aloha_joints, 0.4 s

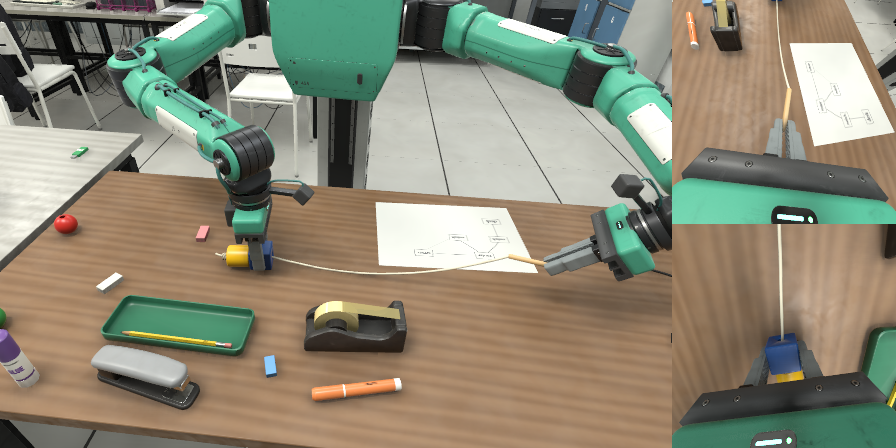R joints 81 15 -87 72 82 -86 -44, 680 -29 22, -1 3 -100, 98 18 0, 39. L joints 84 52 -92 48 133 -94 75, 675 463 88, -11 -68 -73, -99 16 0, 6. Torso joints 506. Base. Camera 1204 195 525, -78 -13 -61, -18 98 2
[1.469, 0.913, -1.599, 0.838, 2.328, -1.638, 1.311, 0.06, 1.406, 0.262, -1.521, 1.250, 1.437, -1.502, -0.769, 0.36, 0.506, 0.000, 0.000, 0.000]

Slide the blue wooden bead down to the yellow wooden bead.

[1.465, 0.905, -1.602, 0.835, 2.313, -1.625, 1.308, 0.00, 1.406, 0.262, -1.521, 1.249, 1.437, -1.502, -0.770, 0.27, 0.506, 0.000, 0.000, 0.000]
